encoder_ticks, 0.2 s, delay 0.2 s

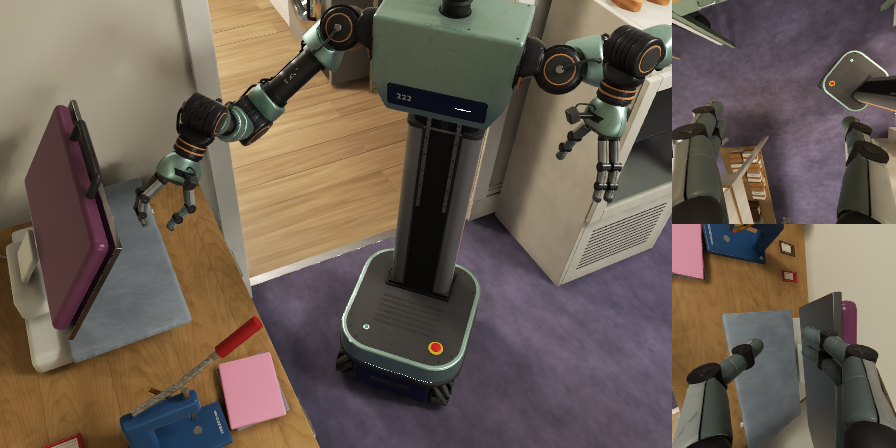R joints 29 37 109 23 -98 48, 606 -447 347, 61 -25 -75, 52 -60 61, 43, tips 0 -32 146, 12 28 147, -12 28 147. L joints 34 114 137 -58 84 -105, 328 323 487, 25 -6 -97, -82 -54 -18, 126, tips 0 75 145, 12 -74 147, -12 -74 147. Torso joints 741. Camera 1322 197 1301, -64 -23 -73, -35 94 1
2383,2475,3284,2307,932,2589,43,0,-32,146,12,28,147,-12,28,147,2433,3341,3612,1392,3007,857,126,0,75,145,12,-74,147,-12,-74,147,741

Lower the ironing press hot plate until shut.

2431,2564,3303,2241,846,2536,28,0,-25,144,12,23,146,-12,23,146,2432,3342,3612,1392,3006,856,126,0,75,145,12,-74,147,-12,-74,147,741
